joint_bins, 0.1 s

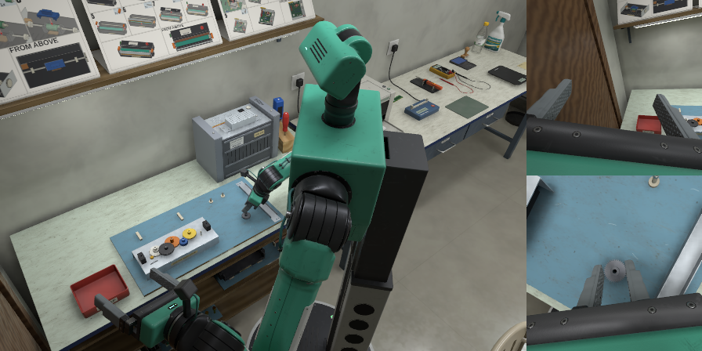R joints -20 48 -33 121 -1 -60 -118, 340 -302 70, 46 -6 -89, -12 -99 0, 29. L joints 11 27 62 134 91 -93 141, 398 465 623, 89 -45 -7, -44 -82 -38, 110. Torso joints 832. Base. Camera 101 849 1278, 11 -74 -66, -99 -17 2

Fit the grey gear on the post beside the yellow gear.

129 127 127 125 127 130 128 67 128 128 128 128 128 128 128 255 128 128 128 128
